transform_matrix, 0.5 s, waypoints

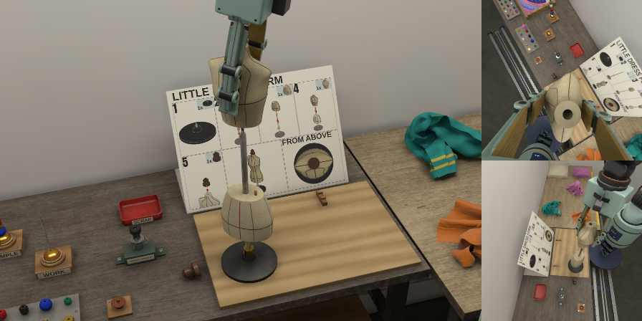R 625 55 449, 16 6 -99, 28 -96 -1, 75. Camera -20 800 1009, 53 -61 -59, -77 -63 -4
matrix: 0.948 0.276 0.161 0.625 0.269 -0.961 0.061 0.055 0.172 -0.014 -0.985 0.449; gripper: 0.075

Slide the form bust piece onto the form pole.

matrix: 0.948 0.277 0.160 0.625 0.271 -0.961 0.058 0.056 0.170 -0.012 -0.985 0.343; gripper: 0.066
